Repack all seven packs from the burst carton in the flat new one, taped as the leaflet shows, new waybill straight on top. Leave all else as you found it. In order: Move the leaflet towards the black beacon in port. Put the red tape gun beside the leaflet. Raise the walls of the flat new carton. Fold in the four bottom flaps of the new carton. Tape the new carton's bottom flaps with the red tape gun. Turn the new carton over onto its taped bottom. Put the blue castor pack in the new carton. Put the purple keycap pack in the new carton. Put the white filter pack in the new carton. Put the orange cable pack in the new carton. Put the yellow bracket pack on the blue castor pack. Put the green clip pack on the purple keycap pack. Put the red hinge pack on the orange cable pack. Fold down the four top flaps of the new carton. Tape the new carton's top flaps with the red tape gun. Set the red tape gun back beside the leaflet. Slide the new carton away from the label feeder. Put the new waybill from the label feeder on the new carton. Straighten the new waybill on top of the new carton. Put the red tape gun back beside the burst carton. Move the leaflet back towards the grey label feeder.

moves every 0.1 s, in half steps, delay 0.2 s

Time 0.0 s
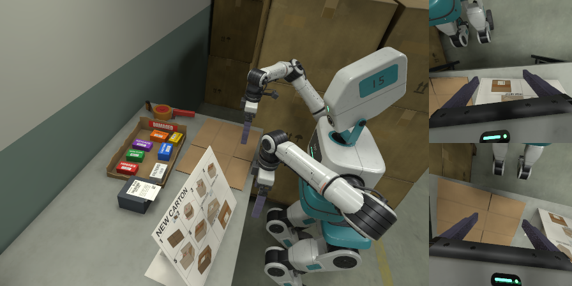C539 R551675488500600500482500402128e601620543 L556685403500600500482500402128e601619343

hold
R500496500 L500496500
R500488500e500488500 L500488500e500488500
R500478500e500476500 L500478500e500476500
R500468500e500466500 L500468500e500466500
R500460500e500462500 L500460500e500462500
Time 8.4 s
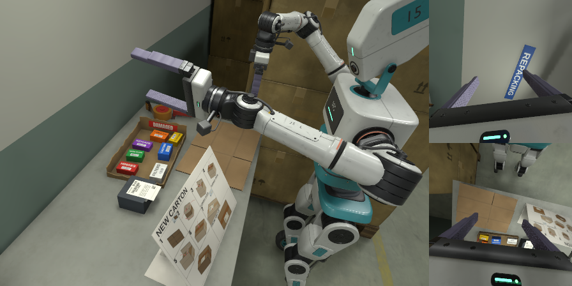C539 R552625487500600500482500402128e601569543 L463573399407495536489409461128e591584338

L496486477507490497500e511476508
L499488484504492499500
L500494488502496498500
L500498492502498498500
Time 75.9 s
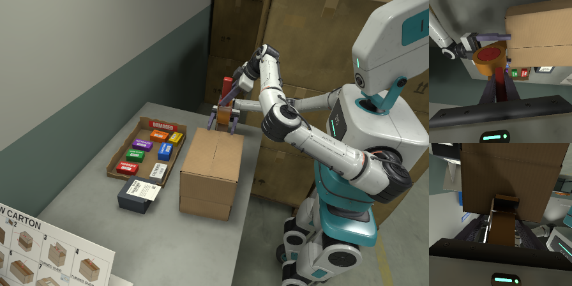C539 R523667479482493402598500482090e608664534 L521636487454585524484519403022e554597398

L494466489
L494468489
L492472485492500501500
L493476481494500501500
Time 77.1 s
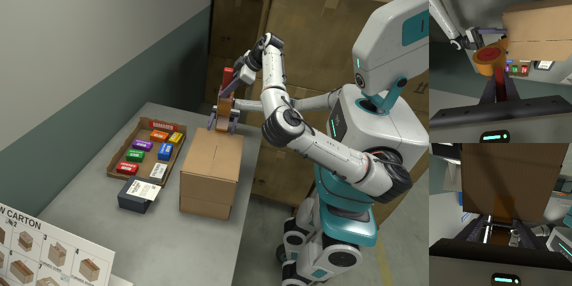C539 R523667479482493402598500482090e608664534 L519622477455583532484528405022e552593387

L482514429507500497500
L482516418509500497500
L481518412509500495500e501530399
L479518412509500495500
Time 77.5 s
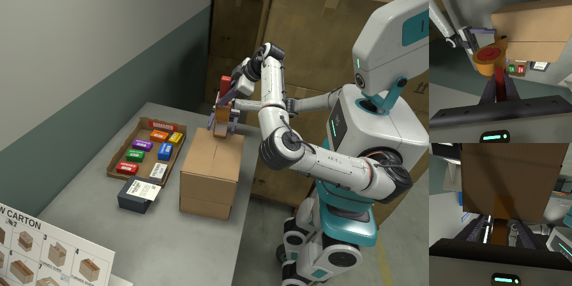C539 R523667479482493402598500482090e608664534 L517623462456581539484536408022e549598370

L479518412509500497500
L481518412507500497500
L481518412507500497500
L481518412507500497500
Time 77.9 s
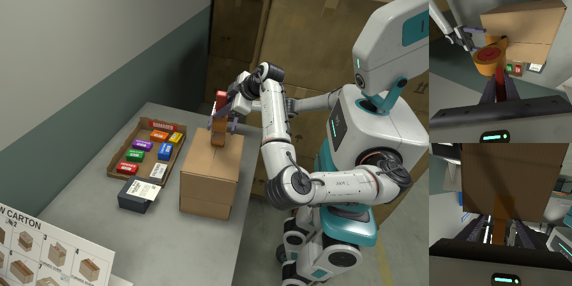C539 R523667479482493402598500482090e608664534 L514624441458576549485548414022e552608342

L481518412505500497500e542522421
L479516412502500498500e545516430
L479516412500498498500e546514438
L479518412500500498500e549514441
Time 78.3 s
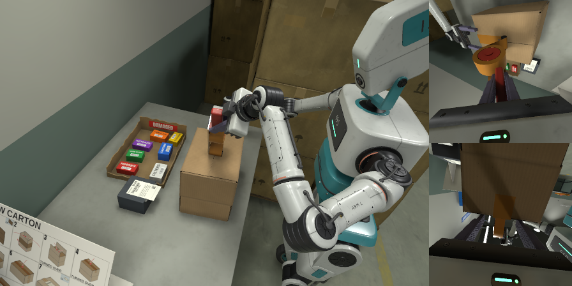C539 R523667479482493402598500482090e608664534 L511626425459572555486555418022e559613328

L481518410500500498500
L481518412500500498500
L482516429500500498500
L484516445500500498500
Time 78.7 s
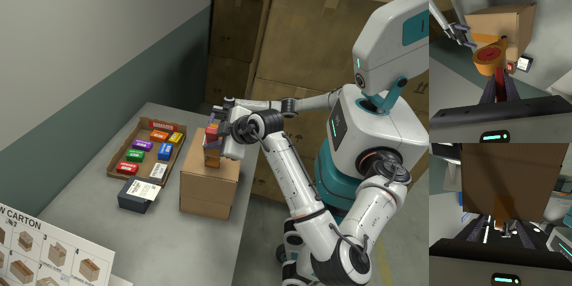C539 R523667479482493402598500482090e608664534 L508627406459569560486560421022e571617314

L487514454500500498500
L488514456500500498500
L489516464500500498500
L490516472500500498500
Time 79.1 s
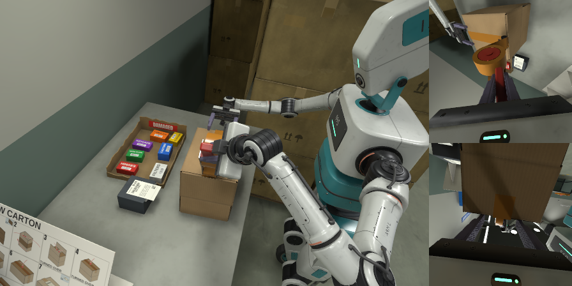C539 R523667479482493402598500482090e608664534 L506628394460566564487564425022e580619307

L492508483506500499500
L493504481510498498500
L493510481510498498500
L492512485508500499500
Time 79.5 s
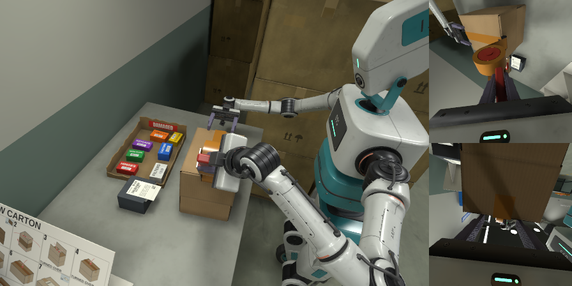C539 R523667479482493402598500482090e608664534 L505631388461565565488566426022e585619304

L494516489508500499500
L495516493509500497500
L498520500510500498500
L499522506510500498500
